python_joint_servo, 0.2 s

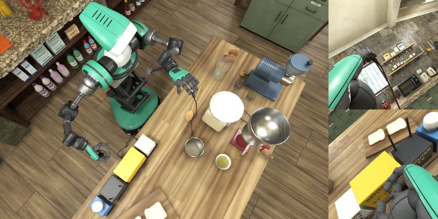R joints -15 60 64 106 89 -83 65, 421 -505 1108, 44 72 -53, 67 -66 -34, 10, tips 17 29 106, 17 65 108, 7 44 74, -10 40 66, -21 39 59. L joints 106 7 -53 80 22 -57 47, 624 -106 1411, 80 -33 -50, -46 21 -87, 96, tips 15 36 106, 22 -130 107, 3 -130 108, -13 -131 104, -31 -125 83. Torso joints 235. Base. Camera 772 -479 2203, -22 30 -93, 80 60 1
right.servo_j([-0.268, 1.048, 1.109, 1.845, 1.555, -1.451, 1.133])
right.gripper.move(0.010)
right.move_thumb(0.017, 0.029, 0.106)
right.move_index(0.017, 0.065, 0.108)
right.move_middle(0.007, 0.044, 0.074)
right.move_ring(-0.010, 0.040, 0.066)
right.move_little(-0.021, 0.039, 0.059)
left.servo_j([1.852, 0.127, -0.925, 1.391, 0.383, -0.996, 0.822])
left.gripper.move(0.096)
left.move_thumb(0.015, 0.036, 0.106)
left.move_index(0.022, -0.130, 0.107)
left.move_middle(0.003, -0.130, 0.108)
left.move_ring(-0.013, -0.131, 0.104)
left.move_little(-0.031, -0.125, 0.083)
torso.move(0.235)
base.move(0.000, 0.000, 0.000)

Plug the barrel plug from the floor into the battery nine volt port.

left.move_thumb(0.015, 0.037, 0.107)
left.move_index(0.000, -0.125, 0.106)
left.move_middle(0.025, -0.129, 0.106)
left.move_ring(-0.013, -0.130, 0.104)
left.move_little(-0.031, -0.125, 0.084)
